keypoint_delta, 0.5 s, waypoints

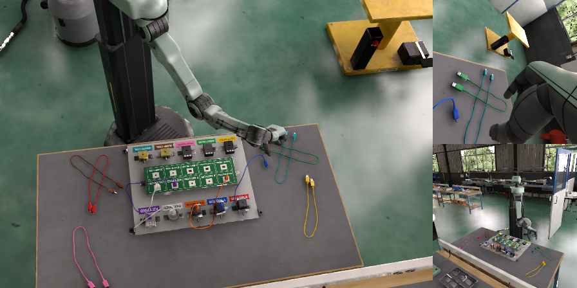R 400 1757 966, 29 94 -18, 54 -1 84, 38, tips 19 16 149, 20 96 150, 8 52 90, -13 48 80. Base. Camera 2754, 7 87 48, 100 -8 0

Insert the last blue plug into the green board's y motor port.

R500519500502499503497499496t500500500i500499500m500500500r500500499 B500500500
